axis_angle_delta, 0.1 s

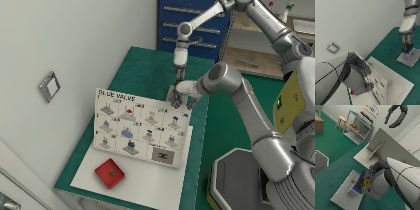R 607 -165 156, 0 0 -100, -2 100 0, 18, tips 16 32 134, 26 67 135, 7 66 135, -12 46 60. L 551 170 317, 0 1 -100, -95 30 0, 24, tips 15 -30 134, 25 -71 135, 6 -71 135, -11 -72 131. Base. Camera 537 730 963, 13 -63 -77, -97 -23 2

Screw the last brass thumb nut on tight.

right position: -0.1 0.1 0.0; rotation: 0.00 0.02 1.00 3.4; gripper: 1.9; thumb: 0.0 -0.1 0.0; index: 0.0 0.1 0.0; middle: 0.0 0.1 0.0; ring: 0.0 0.0 0.0
left position: 0.0 0.0 0.0; rotation: -0.98 -0.18 0.07 0.1; gripper: 2.4; thumb: 0.0 0.0 0.0; index: 0.0 0.0 0.0; ring: 0.0 0.1 0.0
